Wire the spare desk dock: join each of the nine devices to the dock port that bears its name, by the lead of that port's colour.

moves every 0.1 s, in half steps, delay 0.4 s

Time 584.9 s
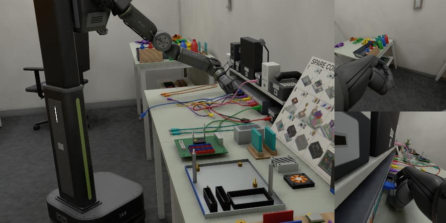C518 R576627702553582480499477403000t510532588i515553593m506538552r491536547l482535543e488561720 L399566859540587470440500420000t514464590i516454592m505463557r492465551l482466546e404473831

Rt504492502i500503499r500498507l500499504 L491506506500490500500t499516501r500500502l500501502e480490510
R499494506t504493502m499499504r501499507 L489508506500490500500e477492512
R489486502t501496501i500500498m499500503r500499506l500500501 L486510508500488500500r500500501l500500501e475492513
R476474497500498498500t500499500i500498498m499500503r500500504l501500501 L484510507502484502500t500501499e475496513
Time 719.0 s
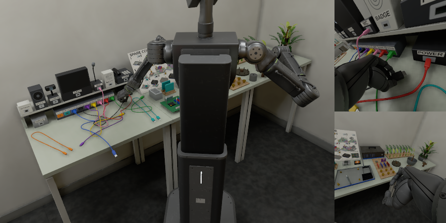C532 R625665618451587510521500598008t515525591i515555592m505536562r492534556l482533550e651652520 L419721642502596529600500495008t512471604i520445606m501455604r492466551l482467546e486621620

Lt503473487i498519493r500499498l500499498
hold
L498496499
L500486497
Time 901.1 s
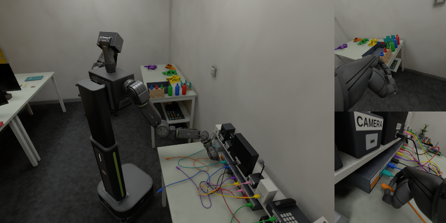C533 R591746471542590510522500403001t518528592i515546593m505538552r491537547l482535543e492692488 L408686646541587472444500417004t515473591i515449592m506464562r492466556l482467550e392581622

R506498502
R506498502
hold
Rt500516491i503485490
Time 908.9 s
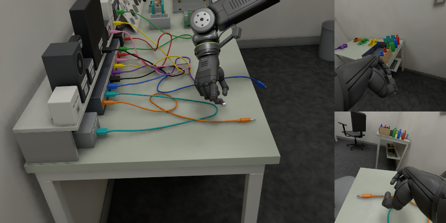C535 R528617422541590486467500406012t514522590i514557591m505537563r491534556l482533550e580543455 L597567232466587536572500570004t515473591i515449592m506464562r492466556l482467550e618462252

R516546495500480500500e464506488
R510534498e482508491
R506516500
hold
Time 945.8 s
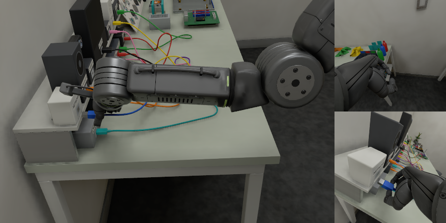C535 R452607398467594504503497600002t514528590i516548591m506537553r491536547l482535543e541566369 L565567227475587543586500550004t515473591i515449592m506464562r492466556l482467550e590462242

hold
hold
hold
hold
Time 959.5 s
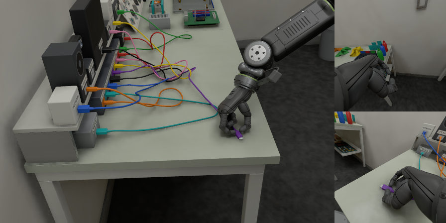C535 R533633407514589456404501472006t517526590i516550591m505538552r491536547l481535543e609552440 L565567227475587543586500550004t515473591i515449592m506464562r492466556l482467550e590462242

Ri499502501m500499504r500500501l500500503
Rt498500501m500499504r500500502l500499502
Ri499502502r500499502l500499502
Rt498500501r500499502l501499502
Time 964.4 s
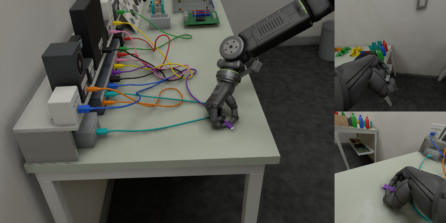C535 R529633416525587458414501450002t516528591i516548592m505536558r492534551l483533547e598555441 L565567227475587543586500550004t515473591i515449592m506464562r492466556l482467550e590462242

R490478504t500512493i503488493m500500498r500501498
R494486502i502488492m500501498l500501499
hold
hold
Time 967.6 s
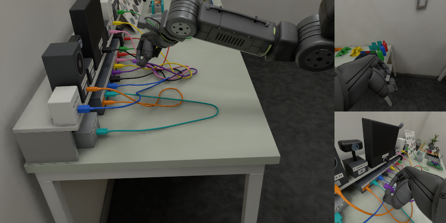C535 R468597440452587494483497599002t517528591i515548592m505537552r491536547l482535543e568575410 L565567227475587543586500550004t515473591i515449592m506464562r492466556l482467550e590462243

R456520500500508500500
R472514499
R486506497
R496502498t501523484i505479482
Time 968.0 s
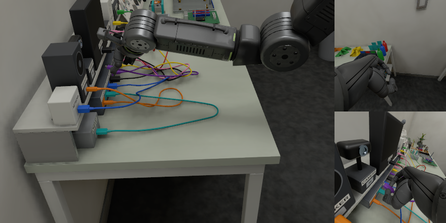C535 R454602442452587503497495600002t517528591i515548592m505537552r491536547l482535543e551570405 L565567227475587543586500550004t515473591i515449592m506464562r492466556l482467550e590462242

Rt500519488i504482487m500501499r500501499l500501500
Rt499514491i503486490r500501498l500501499
Rt499511493i502488492r500501499
hold
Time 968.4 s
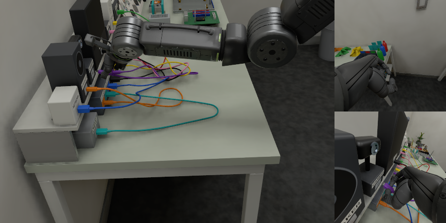C535 R450604442452588504499495600002t517528591i515548592m505537552r491536547l482535543e546567404 L565567227475587543586500550004t515473591i515449592m506464562r492466556l482467550e590462242

Rm500500501l500500501
hold
hold
hold
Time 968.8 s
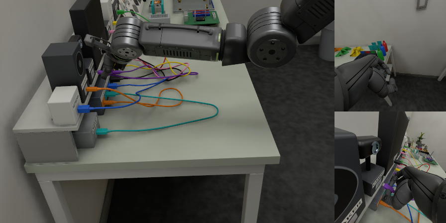C535 R449604442452588504499495600003t515527590i517547592m505538551r491537546l481536542e546567404 L565567227475587543586500550004t515473591i515449592m506464562r492466556l482467550e590462242

hold
Rt502512494r500499501
R502498502500502500500
R498500502498504500500
R496502504496506500500
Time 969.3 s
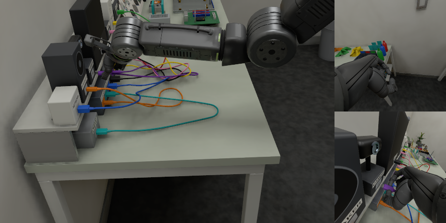C535 R449604442452588504499495600003t514527590i518547592m505538552r491537546l481536543e546567404 L565567227475587543586500550004t515473591i515449592m506464562r492466556l482467550e590462242

R494502504494506500500
R496500504496506500500t503513494
R498498502496504500500
R500498500
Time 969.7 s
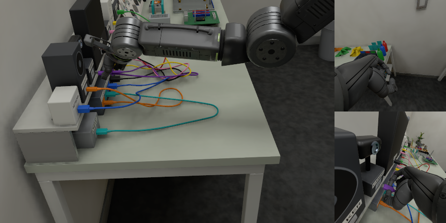C535 R449604442452588504501496600003t515527590i518547592m505538552r491536547l481536543e545567403 L565567227475587543586500550004t515473591i515449592m506464562r492466556l482467550e590462242

hold
hold
hold
hold
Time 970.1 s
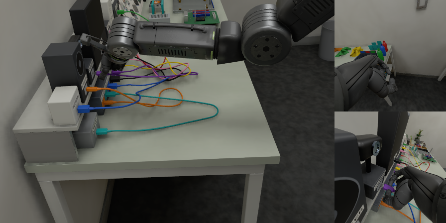C535 R448605443453588503504499600003t515527590i518547592m505538552r491536547l481536543e543565403 L565567227475587543586500550004t515473591i515449592m506464562r492466556l482467550e590462242

hold
R502496498
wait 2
R500498500t503513494i500488492
R498498500500500502500
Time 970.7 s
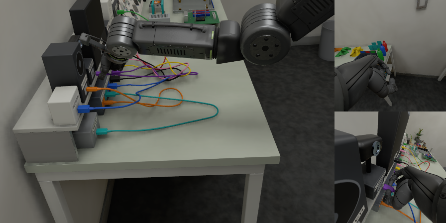C535 R448605443453588503504499600003t515527590i518547592m505538552r491536547l481536543e543565403 L565567227475587543586500550004t515473591i515449592m506464562r492466556l482467550e590462242

R498498500
R498498500
Rt502514493
Rt503517491i503486490
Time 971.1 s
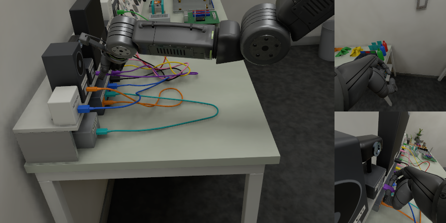C535 R448605442452588503504499600003t516527591i516547592m505538552r491536547l481536543e543565403 L565567227475587543586500550004t515473591i515449592m506464562r492466556l482467550e590462242

Rt503519489i504484488
Rt503521487i504482486
Rt503524484i505480484
Rt503526482i506479482
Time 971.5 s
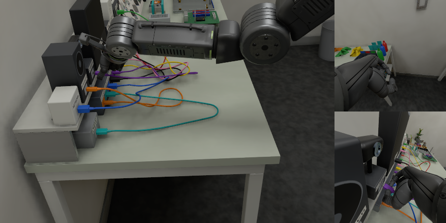C535 R447605442452588503504499600003t517527591i516547591m505538552r491536547l481536543e542565403 L565567227475587543586500550004t515473591i515449592m506464562r492466556l482467550e590462242

R502496500
R506496498t503525482
R506496496
R506498494t503523484i506479483
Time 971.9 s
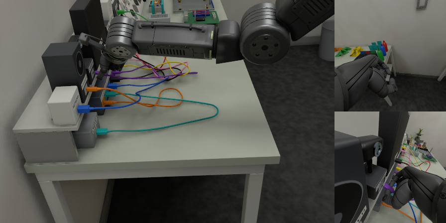C535 R447605442452588503503499600002t517528591i515547591m505538552r491536547l481536543e542565403 L565567227475587543586500550004t515473591i515449592m506464562r492466556l482467550e590462242

Rt501519488i504483487m500500499r500501499l501500499
Rt500514492i503486491r500501498l500500499
Rt500510495i503489493r500501499
hold
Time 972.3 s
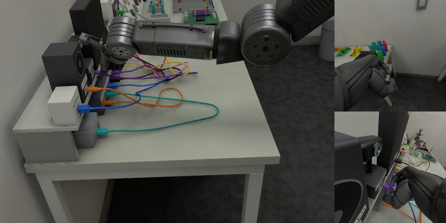C535 R448604442452588503503499600002t518528591i515547591m505538552r491536547l481536543e543565402 L565567227475587543586500550004t515473591i515449592m506464562r492466556l482467550e590462242

Rm500500501r500500501l501500501
R502498500502500500500
R502498500506496498500
R502498500510490492500
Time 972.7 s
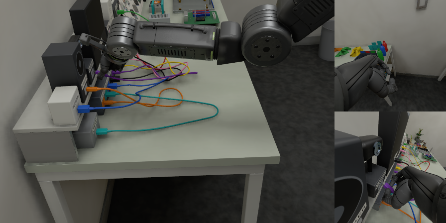C535 R448604442452588503503499600002t518528590i515547592m505538552r491537546l481536542e543566402 L565567227475587543586500550004t515473591i515449592m506464562r492466556l482467550e590462242

R502500502515484489500
R502500502517482487500
R504502500517484489500
R504500500512488491500
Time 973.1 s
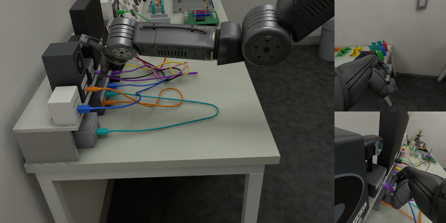C535 R448605442453588504501496600002t518528590i515547591m505538552r491537547l482536543e543566403 L565567227475587543586500550004t515473591i515449592m506464562r492466556l482467550e590462242

R504500500508492494500
R502498500
hold
Rt499511495
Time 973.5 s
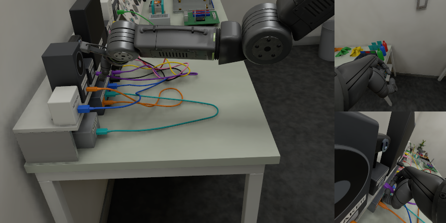C535 R448605442459591509490486599002t518528590i515547591m505538552r491537547l482536543e544565404 L565567227475587543586500550004t515473591i515449592m506464562r492466556l482467550e590462242

hold
hold
hold
R500498502
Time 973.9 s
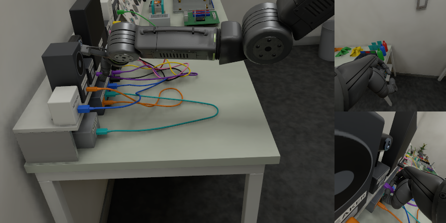C535 R448605442460591510489485598002t518528590i515547591m505538552r491537547l482536543e544565404 L565567227475587543586500550004t515473591i515449592m506464562r492466556l482467550e590462242

hold
R498496502
R498496500
R498496500
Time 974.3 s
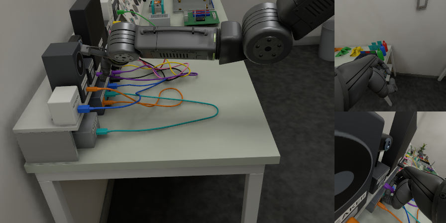C535 R448605442460591510489485598002t517528590i515547591m505538552r491537547l482536543e544565404 L565567227475587543586500550004t515473591i515449592m506464562r492466556l482467550e590462242

R496498498
hold
R498496500t500513494i503487491
Rt501515492i504485489
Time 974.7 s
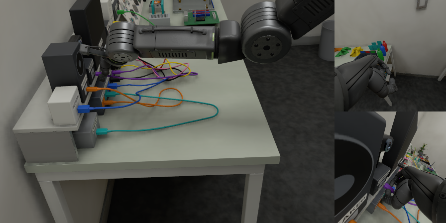C535 R447605442460591510489485598002t517528590i515547592m505538552r491537547l482536543e543565404 L565567227475587543586500550004t515473591i515449592m506464562r492466556l482467550e590462242

R500498500t501518490i504483487
Rt502520488i505481485
Rt503522486i506479482
Rt503524485i506478480
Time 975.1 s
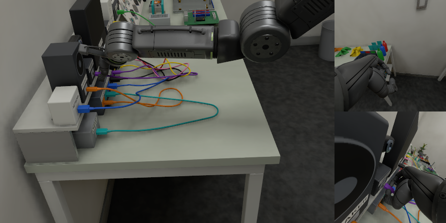C535 R447605443460591510489485598002t516528590i515548592m505538552r491537547l482536543e543564404 L565567227475587543586500550004t515473591i515449592m506464562r492466556l482467550e590462242

Rt503523485
hold
hold
hold
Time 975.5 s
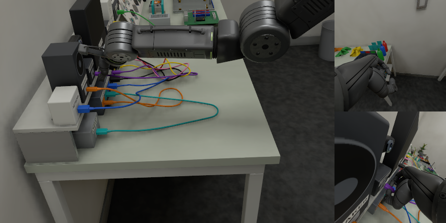C535 R447605442460591510489485598001t515529589i515548592m505538552r491537547l482536543e543564404 L565567227475587543586500550004t515473591i515449592m506464562r492466556l482467550e590462242

hold
hold
R500496498502500502500
hold
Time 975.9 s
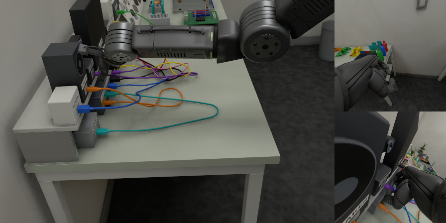C535 R447605442460591510489485598001t515529589i515548592m505538552r491537547l482536543e543564404 L565567227475587543586500550004t515473591i515449592m506464562r492466556l482467550e590462242

R500494498504500504500
R500492498
R500492498504498504500
R500492496502498504500
R500492496502498504500
R500492496502500504500
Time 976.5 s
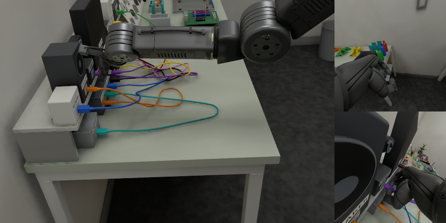C535 R447605442459591511489483598001t515529589i515548592m505538552r491537547l482536543e543565404 L565567227475587543586500550004t515473591i515449592m506464562r492466556l482467550e590462242

R498492496504500506500t504522486i506477479
R498490494
R498490494502498504500
hold
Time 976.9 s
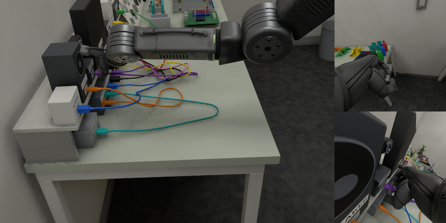C535 R447604442457589512489482598001t514530590i515548592m505538552r491537547l482536543e544565404 L565567228475587543586500550004t515473591i515449592m506464562r492466556l482467550e590462242

hold
hold
hold
hold
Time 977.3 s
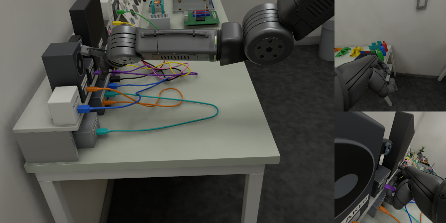C535 R446604442455588513489480597001t513530590i515548592m505538552r491537547l482536543e545566404 L565567228475587543586500550004t515473591i515449592m506464562r492466556l482467550e590462242

hold
R500494496500502504500
R500494496500504506500
R500494494500506510500t507522486i507477478
R500494494497508512500
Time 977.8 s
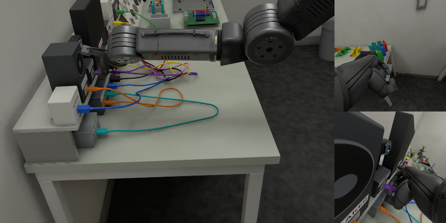C535 R446604442455588513489480597001t513530590i515548592m505538552r491537547l482536543e545566404 L565567228475587543586500550004t515473591i515449592m506464562r492466556l482467550e590462242

R500492496497510514500
R498492496499510514500
R498492496499510514500
R498492496499510512500
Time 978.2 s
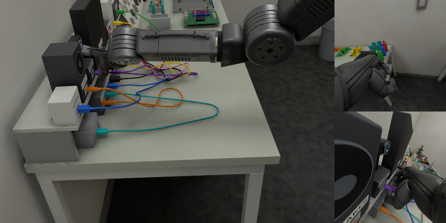C535 R446604442451586514494481598001t514529590i515548592m505538552r491537547l482536543e545566403 L565567228475587543586500550004t515473591i515449592m506464562r492466556l482467550e590462242

R498492496499508512500
R498492498500506508500
hold
hold
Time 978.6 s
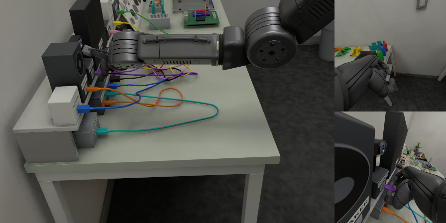C535 R446604442446582516501482598001t513529590i515548592m505538552r491537547l482536543e545567402 L565567228475587543586500550004t515473591i515449592m506464562r492466556l482467550e590462242

hold
R500492498500500502500
R500492498500502502500
R500494498500504502500
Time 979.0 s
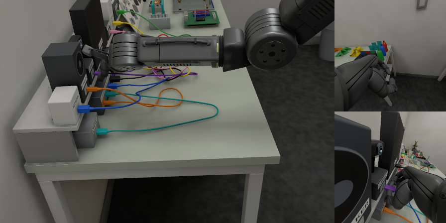C535 R446604442444581517504482598001t513529590i515548592m505538552r491537547l482536543e545567401 L565567227475587543586500550004t515473591i515449592m506464562r492466556l482467550e590462242

R500494498500506502500
R498496498500506502500
R498496498500506502500
R496494498
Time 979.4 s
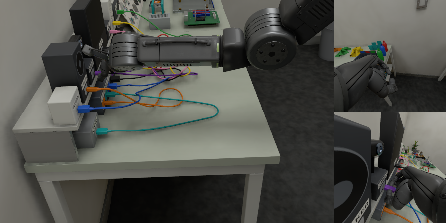C535 R446604442444581518505482598001t513529590i515548592m505538552r491537547l482536543e545567401 L565567227475587543586500550004t515473591i515449592m506464562r492466556l482467550e590462242

hold
R494494498500502500500
hold
hold
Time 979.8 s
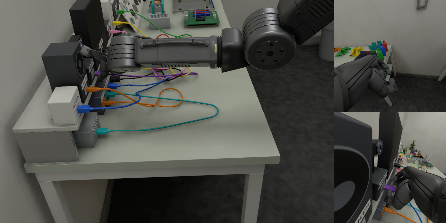C535 R446604442444581520508482598001t513529590i515548592m505538552r491537547l482536543e544566400 L565567227475587543586500550004t515473591i515449592m506464562r492466556l482467550e590462242

R496492498
hold
Rt508523486
hold
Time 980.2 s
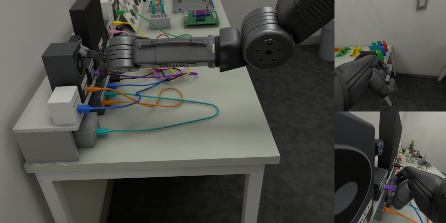C535 R446605442445581520509482598001t513529590i515548592m505538552r491537547l482536543e543566400 L565567227475587543586500550004t515473591i515449592m506464562r492466556l482467550e590462242

hold
R496490498498500502500
hold
R498488496496500504500
hold
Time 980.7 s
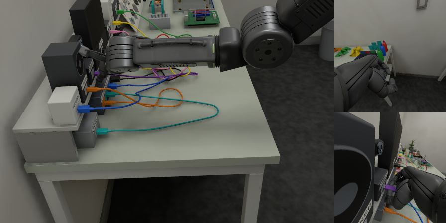C535 R446605442445581520509482598001t513530590i515548592m505538552r491537547l482536543e543566400 L565567227475587543586500550004t515473591i515449592m506464562r492466556l482467550e590462242

R498488494496500504500
R496486494
R496486494496500504500
R498486496t506524482i506476480
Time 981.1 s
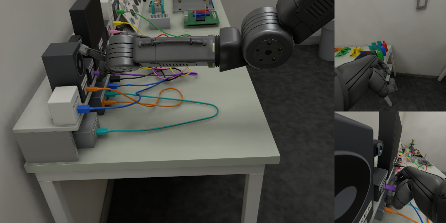C535 R446604442444581518509484598001t513530590i515548592m505538552r491537547l482536543e543566400 L565567228475587543586500550004t515473591i515449592m506464562r492466556l482467550e590462242

hold
R498488496
hold
hold
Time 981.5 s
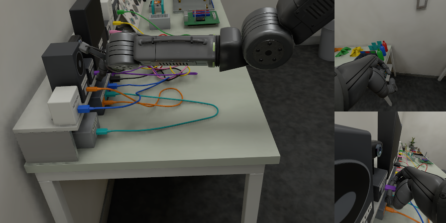C535 R445604442443581516510487599001t512530590i515548592m505538552r491537547l482536543e543566400 L565567228475587543586500550004t515473591i515449592m506464562r492466556l482467550e590462242

Rt508524482i507474478
hold
hold
hold
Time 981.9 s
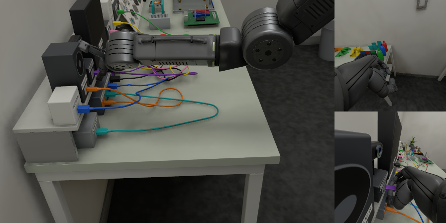C535 R445604442443581516510487599000t511531590i515548592m505538552r491537547l482536543e543566400 L565567228475587543586500550004t515473591i515449592m506464562r492466556l482467550e590462242

R500490494500500502500
R500490494500502504500
R500490494500506506500
R500490492500506506500
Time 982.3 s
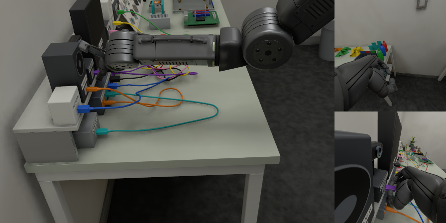C535 R445604442443581516510487599000t511531590i515548592m505538552r491537547l482536543e543566400 L565567228475587543586500550004t515473591i515449592m506464562r492466556l482467550e590462242

R500490492500508508500
R500490492500508508500
hold
R500490492500504504500
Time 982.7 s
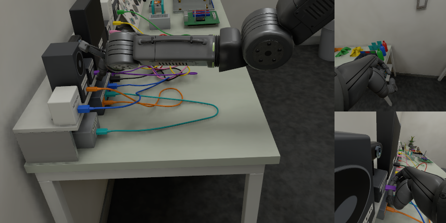C535 R445604442442579518513488598000t511531590i515549593m505538552r491537547l482536543e543566399 L565567228475587543586500550004t515473591i515449592m506464562r492466556l482467550e590462242

hold
hold
hold
R498490494t508526479i507472475
